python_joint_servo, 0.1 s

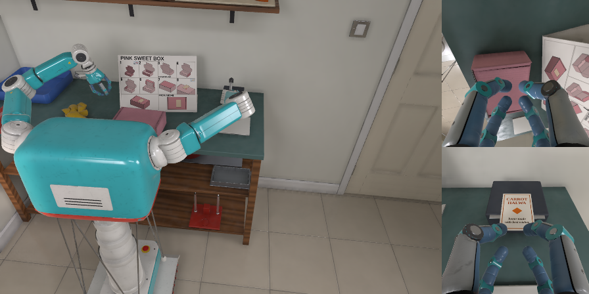R joints 92 73 -109 79 37 -19 -142, 702 -469 97, 86 -5 -51, -40 -69 -61, 33, tips 0 -24 123, 23 0 123, 0 23 123, -23 0 123. L joints 87 49 -50 94 -88 93 102, 518 136 200, 19 -25 -95, 78 62 -1, 18, tips 0 15 123, 16 0 123, 0 -16 123, -16 0 123. Torso joints 354. Base. Camera -800 -475 983, 77 3 -63, 6 -100 3
right.servo_j([1.601, 1.268, -1.906, 1.377, 0.653, -0.324, -2.479])
right.gripper.move(0.033)
right.move_thumb(0.000, -0.024, 0.123)
right.move_index(0.023, 0.000, 0.123)
right.move_middle(0.000, 0.023, 0.123)
right.move_ring(-0.023, 0.000, 0.123)
left.servo_j([1.512, 0.863, -0.875, 1.639, -1.540, 1.627, 1.778])
left.gripper.move(0.018)
left.move_thumb(0.000, 0.015, 0.123)
left.move_index(0.016, 0.000, 0.123)
left.move_middle(0.000, -0.016, 0.123)
left.move_ring(-0.016, 0.000, 0.123)
torso.move(0.354)
base.move(0.000, 0.000, 0.000)

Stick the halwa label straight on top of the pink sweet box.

right.servo_j([1.571, 1.212, -1.905, 1.293, 0.655, -0.298, -2.470])
right.gripper.move(0.034)
right.move_thumb(0.000, -0.023, 0.123)
right.move_index(0.023, 0.000, 0.122)
right.move_middle(0.000, 0.023, 0.122)
left.servo_j([1.512, 0.864, -0.875, 1.640, -1.540, 1.627, 1.778])
left.gripper.move(0.019)
left.move_thumb(0.000, 0.016, 0.123)
left.move_index(0.015, 0.000, 0.123)
